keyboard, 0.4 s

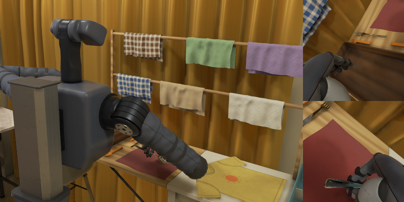R 7 634 1279, 0 100 0, 59 0 81, 0, tips 15 43 123, 24 50 125, 6 51 124, -10 43 56, -22 41 50. L -323 508 1500, 0 100 0, -93 0 -36, 96, tips 15 12 123, 21 -106 124, 4 -106 125, -13 -107 122, -28 -104 102. Base. Camera 680, 1 28 96, 100 -4 0

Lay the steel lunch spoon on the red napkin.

R> f11 e8 thumb 0 2 0 middle -1 -1 0
